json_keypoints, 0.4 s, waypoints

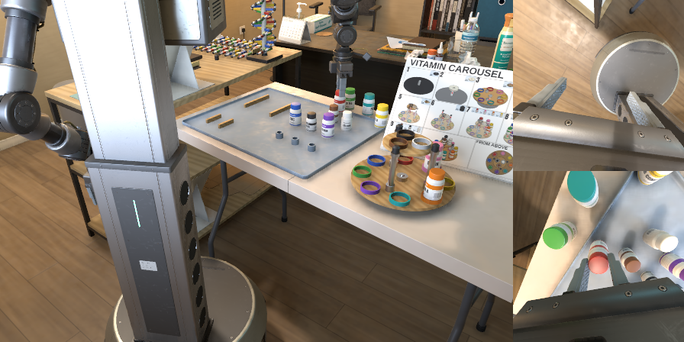R 578 -476 816, 0 0 -100, -97 -24 0, 33. L 95 248 584, 8 -3 -100, -13 -99 2, 110. Base. Camera -934 -457 1373, 84 17 -51, 18 -98 -3
{"right": {"points": [578.3, -475.9, 936.1, 604.4, -470.0, 816.1, 552.6, -482.7, 816.1]}, "left": {"points": [85.7, 250.8, 703.4, 87.3, 183.3, 584.8, 103.7, 312.2, 582.8]}, "base": [0.0, 0.0, 0.000]}

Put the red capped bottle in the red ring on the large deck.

{"right": {"points": [522.5, -492.4, 1003.6, 545.0, -485.8, 883.6, 500.3, -499.0, 883.5]}, "left": {"points": [85.2, 250.9, 703.4, 86.8, 183.3, 584.9, 103.2, 312.3, 582.9]}}
